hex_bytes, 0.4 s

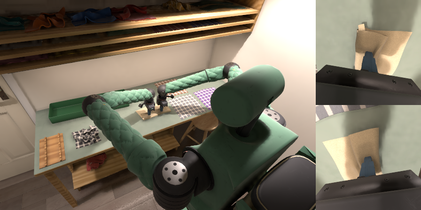R 73 1018 1050, 0 100 0, 45 0 -90, 0. L -30 1019 1000, 0 100 0, -44 0 90, 0. Base. Camera 1045, 3 68 74, 100 -4 0

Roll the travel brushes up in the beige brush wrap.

8017027F0800800800FFF8079047F7800800800FFF800800800
